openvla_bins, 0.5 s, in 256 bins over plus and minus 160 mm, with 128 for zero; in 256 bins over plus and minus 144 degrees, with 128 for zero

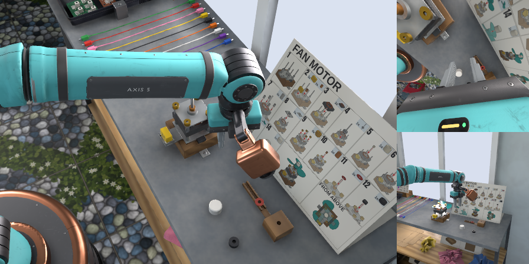R 76 22 956, -1 58 82, 99 -8 6, 34. Camera 926, 0 -58 -81

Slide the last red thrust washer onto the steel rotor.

171 204 142 128 119 116 78
